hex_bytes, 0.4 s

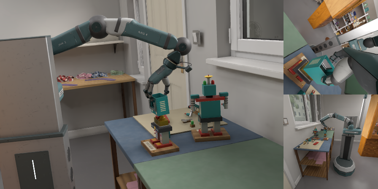R 44 321 1370, -5 95 31, -95 4 -30, 48, tips 15 14 124, 24 77 125, 7 77 125. Base. Camera 557, -2 22 98, 100 8 0

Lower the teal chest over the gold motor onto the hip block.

87F81F9C1801807802A71800800800800800800800800800800800800
